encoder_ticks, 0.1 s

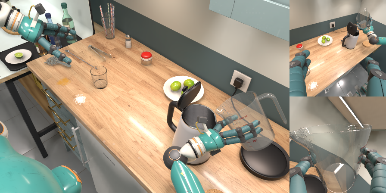R joints 67 54 -48 113 -29 -85 133, 642 -253 265, 91 -34 26, -42 -69 58, 104, tips 0 -62 146, 12 60 147, -12 58 147. L joints 59 96 19 119 -66 84 -68, 377 259 408, 66 -47 -58, -58 -81 0, 126, tips 0 75 146, 12 -74 146, -12 -74 147. Torso joints 459. Camera 89 -407 847, 49 53 -69, 73 -68 0
2815,2664,1496,3334,1723,1082,3567,104,0,-62,146,12,60,147,-12,58,147,2722,3144,2261,3397,1299,3004,1274,126,0,75,146,12,-74,146,-12,-74,147,459

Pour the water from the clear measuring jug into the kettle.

2824,2688,1538,3407,1811,1056,3556,89,0,-45,148,12,49,148,-12,48,148,2717,3140,2263,3399,1296,3005,1274,126,0,75,145,12,-74,146,-12,-74,146,460
